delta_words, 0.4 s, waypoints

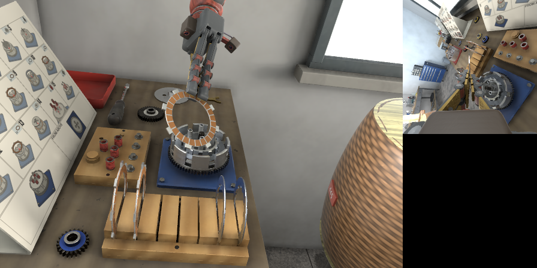R 20 263 553, -4 49 -87, -47 76 45, 2. Base. Camera 1256, 6 55 84, 99 -12 0

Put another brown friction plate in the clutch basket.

R right 33 down 28 away 36 tipnear 15 cw 21 tipright 17 close 2 B500500500
